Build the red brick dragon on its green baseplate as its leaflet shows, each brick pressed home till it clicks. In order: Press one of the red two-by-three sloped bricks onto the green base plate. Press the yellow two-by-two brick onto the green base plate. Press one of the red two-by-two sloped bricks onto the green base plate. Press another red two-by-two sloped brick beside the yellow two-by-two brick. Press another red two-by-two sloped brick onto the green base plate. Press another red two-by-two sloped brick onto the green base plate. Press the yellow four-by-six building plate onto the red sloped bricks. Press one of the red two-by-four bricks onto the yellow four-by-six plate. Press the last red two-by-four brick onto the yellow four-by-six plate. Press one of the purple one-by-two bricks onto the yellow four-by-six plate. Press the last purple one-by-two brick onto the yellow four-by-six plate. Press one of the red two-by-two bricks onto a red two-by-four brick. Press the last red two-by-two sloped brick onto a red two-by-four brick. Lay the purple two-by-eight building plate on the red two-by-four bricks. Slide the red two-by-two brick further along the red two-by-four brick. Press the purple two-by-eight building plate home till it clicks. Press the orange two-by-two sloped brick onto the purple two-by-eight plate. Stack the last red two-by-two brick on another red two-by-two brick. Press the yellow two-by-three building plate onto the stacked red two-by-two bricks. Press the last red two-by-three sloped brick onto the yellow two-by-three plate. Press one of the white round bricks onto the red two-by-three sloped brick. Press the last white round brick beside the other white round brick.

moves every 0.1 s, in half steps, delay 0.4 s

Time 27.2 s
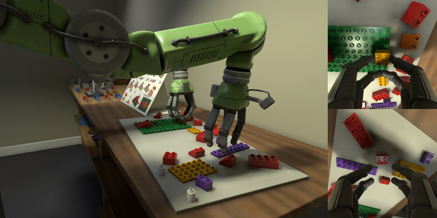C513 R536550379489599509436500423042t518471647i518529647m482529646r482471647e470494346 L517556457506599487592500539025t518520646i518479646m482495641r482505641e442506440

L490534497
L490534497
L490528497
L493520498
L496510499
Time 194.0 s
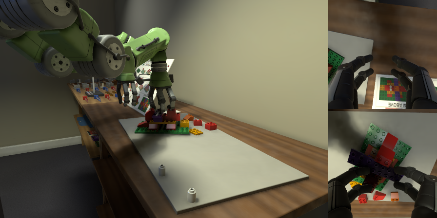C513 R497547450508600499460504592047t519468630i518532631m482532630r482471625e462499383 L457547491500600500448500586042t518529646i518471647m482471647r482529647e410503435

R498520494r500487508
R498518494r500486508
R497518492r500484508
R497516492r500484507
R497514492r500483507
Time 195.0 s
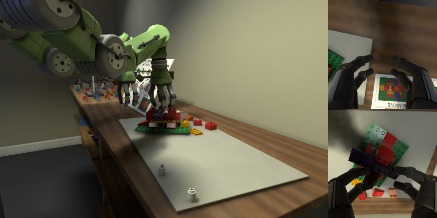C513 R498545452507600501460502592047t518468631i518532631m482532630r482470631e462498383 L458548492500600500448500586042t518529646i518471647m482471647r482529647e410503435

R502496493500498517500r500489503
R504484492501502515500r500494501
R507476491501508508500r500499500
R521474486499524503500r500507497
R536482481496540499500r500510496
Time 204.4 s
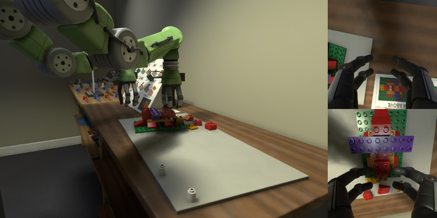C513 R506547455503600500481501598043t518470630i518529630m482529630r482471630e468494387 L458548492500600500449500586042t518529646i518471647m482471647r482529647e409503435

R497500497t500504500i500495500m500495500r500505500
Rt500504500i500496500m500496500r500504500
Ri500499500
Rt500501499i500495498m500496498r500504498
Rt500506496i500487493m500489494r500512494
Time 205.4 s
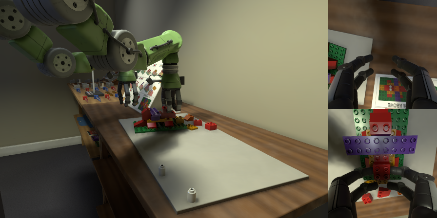C513 R506550455503600500481500598027t518478630i518521630m482514627r482486627e468495387 L458548492500600500449500586042t518529646i518471647m482471647r482529647e409503435

R494492500502496495500t500504499i500492498m500506504r500494504
R495496504501492497500t500503499i500494498m500506503r500494503
R493496511499484498500t500502499i500495498m500505502
R489496517500478500500m500504501r500496501
R485496518500476500500i500496498m500503501
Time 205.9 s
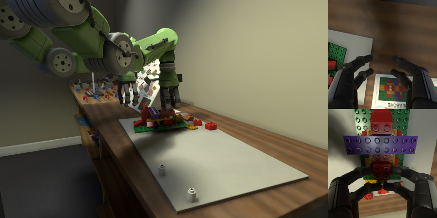C513 R505548454508600501481500598026t519478631i518521631m482508626r482491626e466497386 L458548492500600500449500586042t518529646i518471647m482471647r482529647e409503435

R484498516500474500500t500502499
R484498516500474500500i500497499m500502501r500498501
R484500514501476502500
R488500513501482502500t500502499
R493500509499488504500
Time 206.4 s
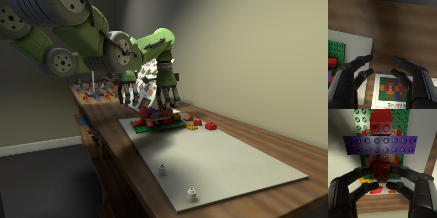C513 R503548459509600503464501593028t518477631i518521631m482516630r482484629e465496387 L458548492500600500449500586042t518529646i518471647m482471647r482529647e409503435

R497500503499494503500
hold
hold
R499496496
Rr500499500
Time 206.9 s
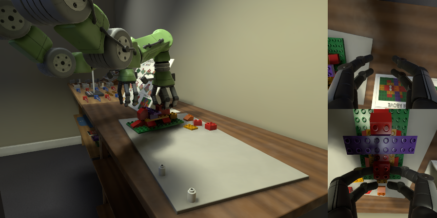C513 R500548462506600503449500586028t518477631i518521632m482517630r482483630e464494390 L458548492500600500449500586042t518529646i518471647m482471647r482529647e409503435

R500500500499498503500m500501500
R501504502498498505500
R501506502496498508500
R503506501496498508500
R503504501498498505500
R500504500499500503500t500501499i500498499
R499502498499502503500t500501500i500499500
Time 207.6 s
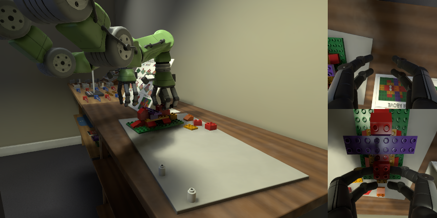C513 R500549463505600502448500586028t518477631i518521632m482518630r482482630e465493391 L458548492500600500448500586042t518529646i518471647m482471647r482529647e409503435

R499498496500504500500t500499500i500501500
Rt500499500i500502500m500502500r500498500
Rt500498500i500502500m500503500r500497500
R499498498t500497500i500503500m500504500r500496500
Rt500495500i500506500m500507500r500493500
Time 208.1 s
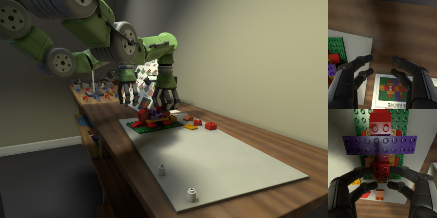C513 R501551463500600500448500585029t518476631i518521632m482518630r482482630e467490393 L458548492500600500449500586042t518529646i518471647m482471647r482529647e409503435

Rt500492500i500509499m500511500r500489500
Rt500495500
R499496498t500497499
R499492496t500499500m500503500
R499484496t500500499
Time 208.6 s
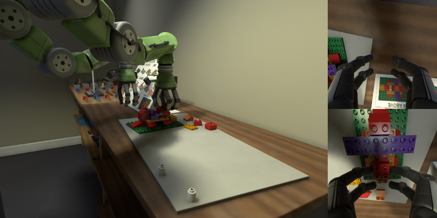C513 R501551463501600500449500586034t518474631i518524632m482521630r482479630e467490393 L458548492500600500448500586042t518529646i518471647m482471647r482529647e409503435

R495480493t500501500
R490478491
R485480486
R474484481
R465492478
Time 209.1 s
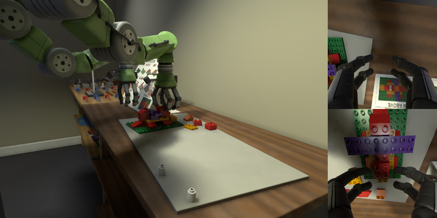C513 R501549463501600500449500586049t518467631i518532631m482532630r482468630e467490393 L458548492500600500449500586042t518529646i518471647m482471647r482529647e409503435

R462500477
R467502478
R477504483
R486506490
R494504496
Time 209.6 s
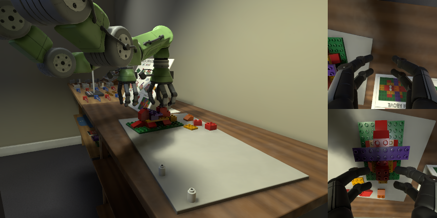C513 R496545460501600500449500586048t518468631i518532631m482532630r482468630e464493390 L458548492500600500449500586042t518529646i518471647m482471647r482529647e409503435

hold
hold
hold
R497504497
R497510497501498502500
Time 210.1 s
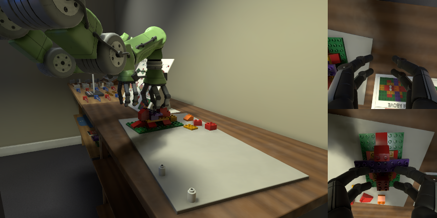C513 R490547457501600500449500586048t518468631i518532631m482532630r482468630e461497386 L458548492500600500448500586042t518529646i518471647m482471647r482529647e409503435

R497514497
R499510498500500500500
R499510498
R499514496
R498524494t500499501
R497536492t500499502
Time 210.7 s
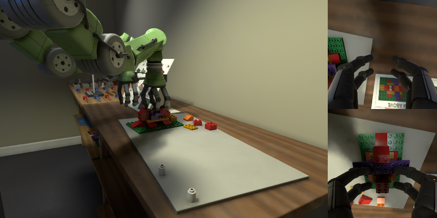C513 R490548457500600500448500586048t518468631i518532631m482532630r482468630e461497386 L458548492500600500449500586042t518529646i518471647m482471647r482529647e409503435

R497544491t500499503
R495550487
R495550487t500499505
R494546489t500499507i500500505
R495536491
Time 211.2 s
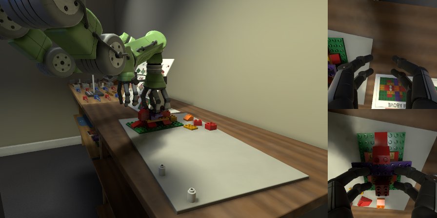C513 R490550457500600501448499586047t518468628i518532629m482532630r482468630e461498386 L458548491500600500449500586042t518529646i518471647m482471647r482529647e410503435

R497522492t500499508i500500506
R498514494t500499508i500500506
R497506497t500498508i500500505
R497508497t499498507
hold
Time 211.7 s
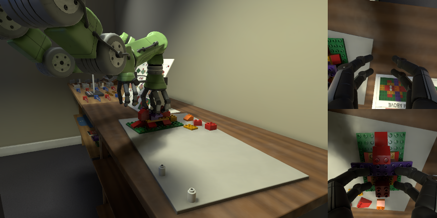C513 R490551457499600501448499586048t519468627i518532628m482532630r482468630e462497386 L458548491500600500449500586042t518529646i518471647m482471647r482529647e410503435

R498512494
Rt500497504i500502500
R499512496
R499502496i500502499
R499488496 L503498497
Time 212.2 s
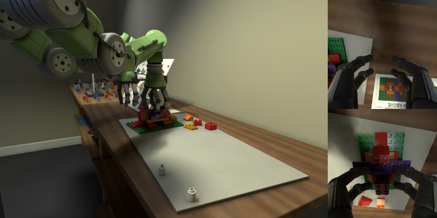C513 R490549457500600500449500586046t518469632i518531633m482532630r482468630e461497387 L458548492500600500448500586042t518529646i518471647m482471647r482529647e410503435

R500470494502498499500t500496502i500500498 L525492491503500497500
R505458485502492499500t500501498i500498498m500497500r500503500 L552486486506500492500
R519460464502474499500t500505496i500495498m500495500r500505500 L582484480508500487500
R536470439500454500500t500506496 L603488474509500484500
R553480420500438500500i500495499m500496500r500504500 L617490472510500482500
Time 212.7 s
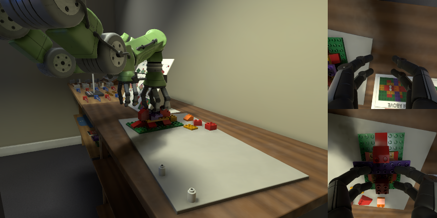C513 R490548457500600499448501586049t518468635i518533633m482532630r482468630e461497387 L458548492500600500448500586042t518529646i518471647m482471647r482529647e410503435

R559488409498428501500i500497500r500502500 L620492473512500481500
R562496404498424501500t500503499 L620494473512500479500
R561500402498424501500t500505498i500496498m500495498r500505498 L620496473510500480500
R561504402499424498500t500500499i500499500m500498500r500501500 L620498473510500480500
R561506402499424498500t500500501m500501501r500499501 L618502474512500481500
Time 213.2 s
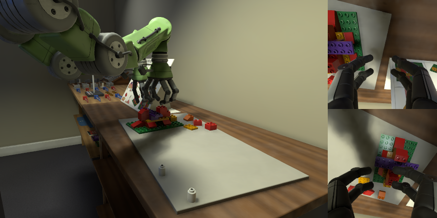C513 R497540446500600501426500567041t518472631i518528630m482527630r482473630e463498379 L480545487510599506449500586042t518529646i518471647m482471647r482529647e416506437

R563510402497422499500 L608506475510500482500
R562514404498424501500t500500501 L594508478509500482500
R556518411498430501500m500501500 L568512483506500487500
R549522421499438498500 L545516489505500490500
R535526441499452498500 L521514495
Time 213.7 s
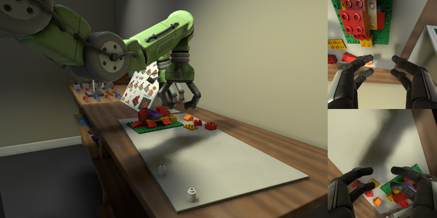C513 R511540424500600501401500512034t518475630i518525630m482524630r482476630e465499364 L509545481524596515448500586042t518529646i518471647m482471647r482529647e429507439

R523526462499468498500 L504510499
R510516482499484498500 L498502501
hold
hold
hold
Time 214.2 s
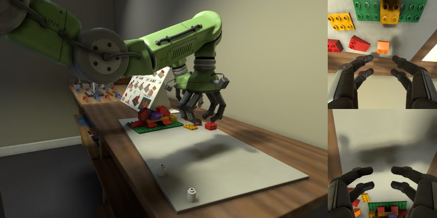C513 R527545400499600501414500449035t518474631i518526630m482526631r482474631e467499355 L529548477534592521448500586042t518529646i518471647m482471647r482529647e436507438

hold
hold
hold
hold
R498500501 L499514498500508500500
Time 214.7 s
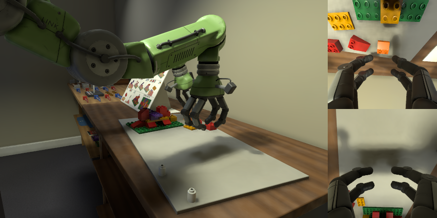C513 R528547398500600500418500443035t518474631i518526630m482526631r482474631e467499354 L529549477535591521448500586042t518529646i518471647m482471647r482529647e436507438

L499528498500514500500
L498536501500512500500
R497498499 L498530501t500497500i500503500m500503500r500497500
L497524499t500495500i500505500m500505500r500495500
L499516496i500505500r500495500
Lt500495500i500505500m500505500r500495500
L499502498t500496500i500505500m500505500r500495500
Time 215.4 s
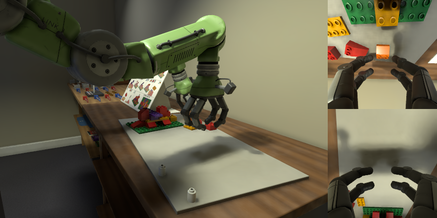C513 R528548398500600500418500443035t518474631i518526630m482526631r482474631e467500354 L529555477536592518455500589042t518529646i518471647m482471647r482529647e435508438

Lt500494499i500509498m500508498r500492498
Lt500486495i500522492m500520493r500479493
Lt500479491i500531486m500528487r500472487
L497494499t500483493i500525489m500518492r500482492
L497476499t500485495i500521493m500505499r500496499
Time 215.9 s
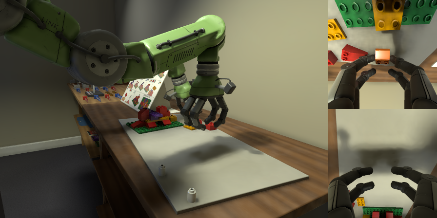C513 R528548398500600500418500443035t518474631i518526630m482526631r482474631e466500354 L529558477536591518455500589029t518522647i518477647m482478646r482522647e435509438

L493456498t500489497i500516495m500499502r500501502
L475432488t500492498i500512497m500496503r500505503
L453418474500498500500t500490497i500514496m500498501r500502501
L426424458500496500500t500482493i500525490m500509495r500490495
L406438448500494500500t500474489i500536482m500521488r500479488
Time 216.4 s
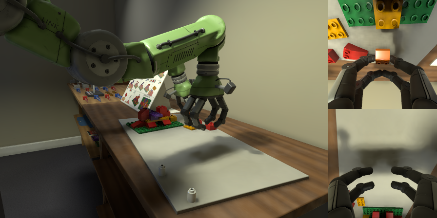C513 R528548398500600500418500443035t518474631i518526630m482526631r482474631e466500354 L529555477536591518455500589026t518521646i518479646m482494641r482506641e435509438

L395458443501494502500t500474488r500480488
L393472442501494502500t500473488i500538481m500519489r500481489
L401492446499494503500
L414508454
L443526469
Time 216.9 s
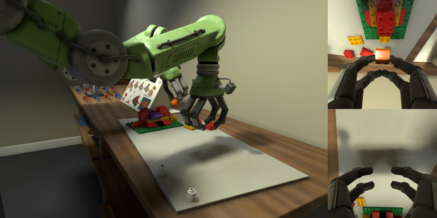C513 R528548398500600500418500443035t518474631i518526630m482526631r482474631e466500354 L512537468536591520452500588025t518520646i518479647m482495641r482505641e424509433

L471534485500498500500
L490528495500498500500
L497514497
L497506499
hold
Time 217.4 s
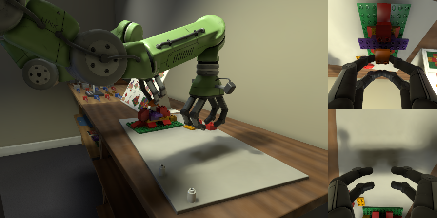C513 R528547398500600500418500443035t518474631i518526630m482526631r482474631e467500354 L492537458535591521449500586025t518520646i518479647m482495641r482505641e402512426

hold
hold
hold
hold
L499498498
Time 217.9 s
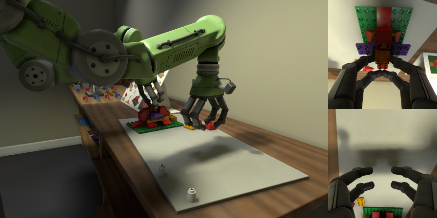C513 R528548398500600500418500443035t518474631i518526630m482526631r482474631e467500354 L491541457535591521449500586025t518520646i518479647m482495641r482505641e400513425

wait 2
L495498498
L490498497
L493500498
L496502499
L497504499
L499504498
L500504500
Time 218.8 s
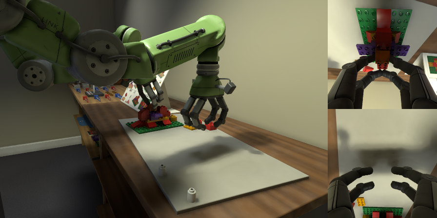C513 R528548398500600500418500443035t518474631i518526630m482526631r482474631e467500354 L490541457535591521449500586025t518520646i518479647m482495641r482505641e399513425

L500504500
L500506500
L497510499
L497518497
L495528498
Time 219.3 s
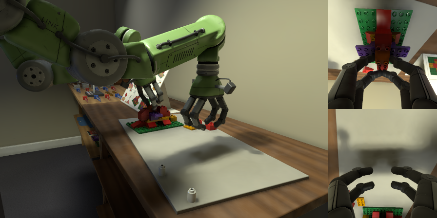C513 R528548398500600500418500443035t518474631i518526630m482526631r482474631e467500354 L490542457535591521449500586025t518520646i518479647m482495641r482505641e399513425

L494536496
L494542496
L494536496
L495532498
L497524499
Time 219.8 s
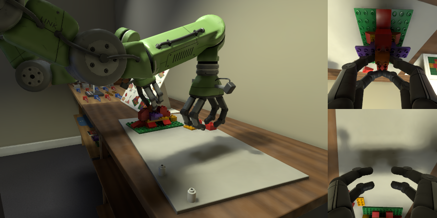C513 R528547398500600500418500443035t518474631i518526630m482526631r482474631e467499354 L490543457536591522449500586025t518520646i518479646m482495641r482505641e398513425

L498514501
L498506501
L500500500
L500498500
hold
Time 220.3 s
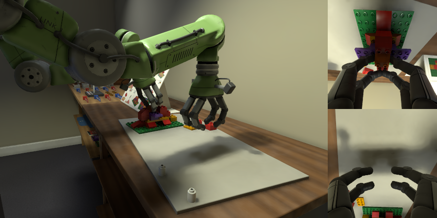C513 R528547398500600500418500443035t518474631i518526630m482526631r482474631e467500354 L490544456535591521449500586024t517520646i518479646m482495641r482505641e398513425

hold
hold
L499498498t500480492i500530487m500514492r500485492
L499496498t500493498i500511497m500505498r500495498
L497494499t500501500i500499500m500499500r500501500
Lt500501500i500499500m500499500r500501500
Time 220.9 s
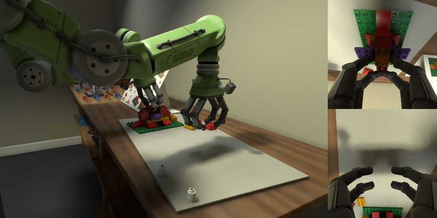C513 R528547398500600500418500443035t518474631i518526630m482526631r482474631e467500354 L490544457535591521449500586025t518520646i518479647m482495641r482505641e398513425

Lt500501500i500498500m500499500r500501500
Lt500502500i500499500m500498500r500502500
L500498500t500505499i500496499m500492501r500508501
Lt500505500m500487503r500514503
L499496498t500503500i500498500m500486504r500514504
L499494498t501500500m500489503r500511503
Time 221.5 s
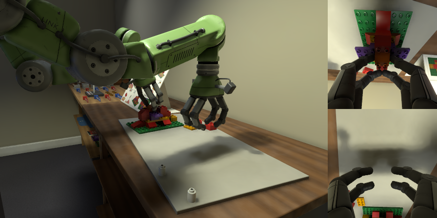C513 R528547398500600500418500443035t518474631i518526630m482526631r482474631e467500354 L490543457535591521449500586030t518522647i518476647m482493642r482507642e398513425

L499490498t500498500i500502500m500498502r500502502
Lt500495500i500505500
L497498499i500505500
Lt500496500i500505500e500490500
L500502500t500495499i500508498m500508498r500491498
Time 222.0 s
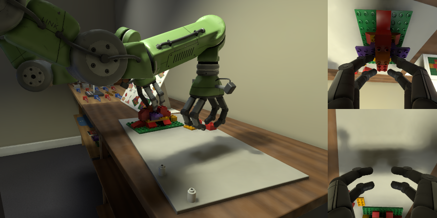C513 R528548398500600500418500443035t518474631i518526630m482526631r482474631e467500354 L490542456535591521449500586038t518527646i518473647m482478645r482522646e399513425

Lt500489496i500517494m500517494r500483494
Lt500485494i500522491m500521491r500478491
L497498499t500488496i500517494m500512495r500488495
Lt500485495i500521492m500508497r500492497
L497500499t500478491i500531486m500517492r500483492
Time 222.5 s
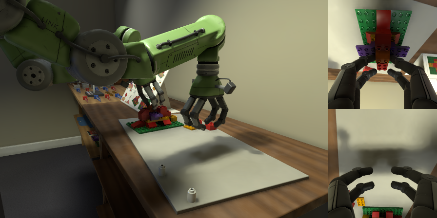C513 R528547398500600500418500443035t518474631i518526630m482526631r482474631e467500354 L490542457535591521449500586029t518523647i518477647m482480646r482521646e399512425

Lt500475489i500534483m500520489r500480489
Lt500475489i500535483m500521489r500479488
hold
hold
hold
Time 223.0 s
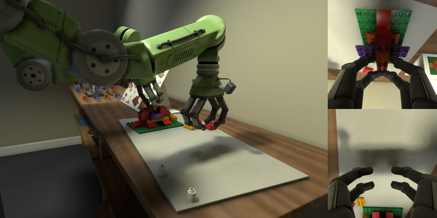C513 R528548398500600500418500443035t518474631i518526630m482526631r482474631e467500354 L490542457535591521449500586026t518521646i518479646m482494641r482505642e398512425

L499498498
L499494498
hold
L500494500
L498496501
hold
L497498499
hold
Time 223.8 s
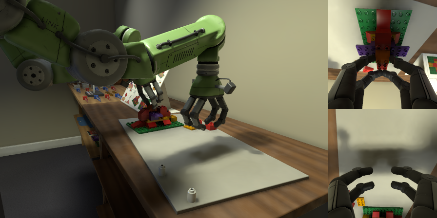C513 R528548398500600500418500443035t518474631i518526630m482526631r482474631e467500354 L490542456535591521449500586025t518520646i518479646m482495642r482505642e399512425

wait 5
L499500498
L501502497
L499504498
L500504500
L500504500
L500504500
L498508501
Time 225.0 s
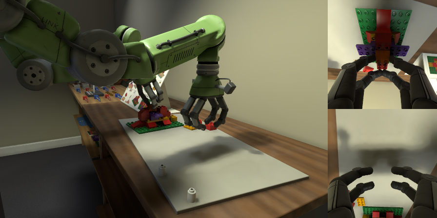C513 R528548398500600500418500443035t518474631i518526630m482526631r482474631e467500354 L490541456535591521449500586025t518520646i518479646m482495642r482505642e399512425

L497512499
L495520498
L494532496
L492540496
L492546494
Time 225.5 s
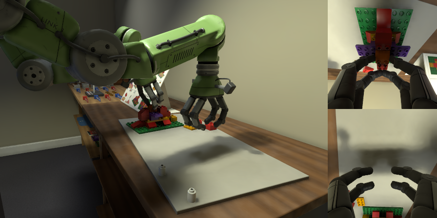C513 R528547398500600500418500443035t518474631i518526630m482526631r482474631e467500354 L490542457535591521449500586025t518520646i518479646m482495642r482505642e399512425

hold
hold
L495526498
L496516499
L497508499
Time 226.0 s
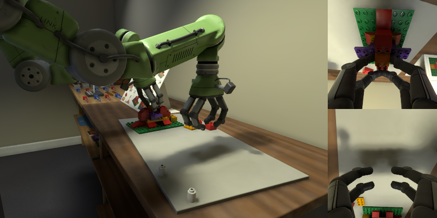C513 R528547398500600500418500443035t518474631i518526630m482526631r482474631e467499354 L490544456536591522449500586025t517520645i518479645m482495642r482505642e398513425

L497502499
L497502499
hold
hold
L497500499
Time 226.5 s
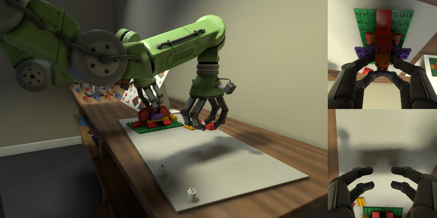C513 R528548398500600500418500443035t518474631i518526630m482526631r482474631e467500354 L490544456535591521449500586025t517520645i518479645m482495642r482505642e398513425

L497498499t501481493i500528489m500516492r500484492
L497496499t500493498i500510497m500506497r500494497
Lt500501500i500499500m500499500r500501500
Lm500499500
L500498500t500502500i500499500m500498500r500501500
Lt500502500i500499500m500498500r500502500
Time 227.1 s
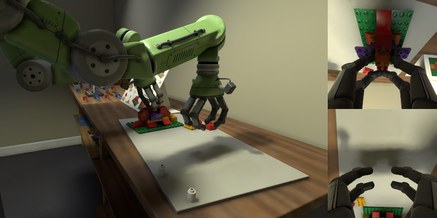C513 R528548398500600500418500443035t518474631i518526630m482526631r482474631e467500354 L490543456535591521449500586025t518520646i518479646m482495642r482506642e398513425

Lt500505500i500496500m500493501r500507501
L497498499t500505500m500486503r500514503
L497496499t500503500m500485503r500514503
L499492498t500500501i500501500m500488503r500511503
L501488497t501498501i500503500m500498502r500502502
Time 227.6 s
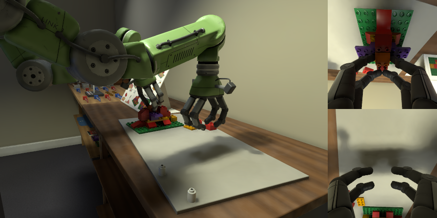C513 R528547398500600500418500443035t518474631i518526630m482526631r482474631e467500354 L490543456535591521449500586031t518524646i518476646m482492643r482508643e398513425

Lt501496500i500505500r500499501
L499500498t500495500i500505500
Lt500498500i500501500r500498500
Lt500493498i500509497m500510497r500489497
Lt500487495i500518493m500519492r500480492
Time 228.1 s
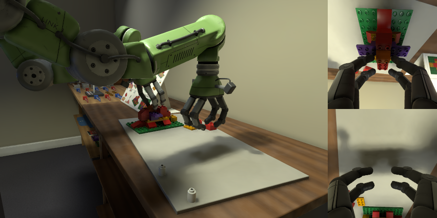C513 R528547398500600500418500443035t518474631i518526630m482526631r482474631e467500354 L490541456535591521449500586035t518526647i518475646m482477647r482522647e399512425

Lt500484494i500522492m500522491r500478491
Lt500487496i500518494m500512495r500488495
Lt500484495i500522492m500509497r500491497
Lt500476490i500532485m500518490r500482490
L497500499t500475489i500533484m500520489r500480489
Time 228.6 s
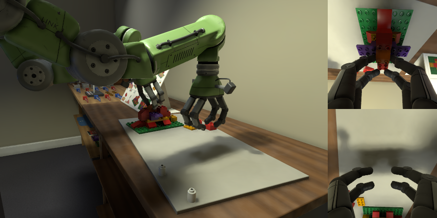C513 R528547398500600500418500443035t518474631i518526630m482526631r482474631e467500354 L490542456535591521449500586027t519522646i518479645m482491642r482508642e399512425

Lt500474489i500535483m500521488r500479488
hold
hold
hold
hold
L500496500
